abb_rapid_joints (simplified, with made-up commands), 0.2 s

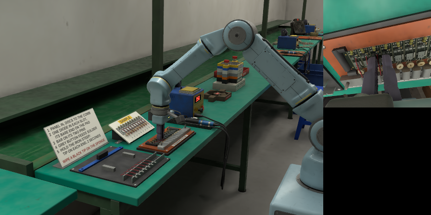R joints 2 43 8 89 -22 56 -7, 630 32 28, 1 0 -100, 1 -100 0, 8. Torso joints 378. Base. Camera -7 1282 546, 43 -86 -28, -89 -45 1
MoveAbsJ [1.7,42.8,7.7,89.5,-21.8,55.5,-6.6], v10, fine, tool0;
g_MoveTo 7.9;
Set_torso [378.4];
Set_base [0.0,0.0,0.0];

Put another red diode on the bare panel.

MoveAbsJ [1.5,42.9,7.6,89.3,-21.9,55.9,-6.6], v10, fine, tool0;
g_MoveTo 9.0;
Set_base [0.0,-0.2,0.0];
